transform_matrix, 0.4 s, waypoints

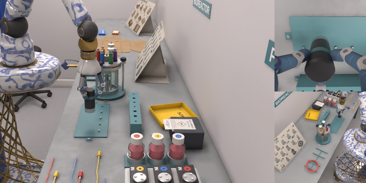R 430 -198 149, -1 1 -100, 38 92 0, 35, tips 0 -26 146, 21 13 146, -22 14 146. Base. Camera 702 -1297 668, -7 91 -41, 100 9 3
matrix: -0.924 0.382 -0.007 0.430 0.382 0.924 0.006 -0.198 0.009 0.003 -1.000 0.149; gripper: 0.035; thumb: 0.000 -0.026 0.146; index: 0.021 0.013 0.146; middle: -0.022 0.014 0.146
base: 0.000 0.000 0.000

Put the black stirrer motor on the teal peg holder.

matrix: -0.924 0.383 -0.003 0.428 0.383 0.924 0.000 -0.249 0.003 -0.001 -1.000 0.093; gripper: 0.020; thumb: 0.000 -0.002 0.135; index: -0.005 -0.003 0.129; middle: 0.006 -0.003 0.129
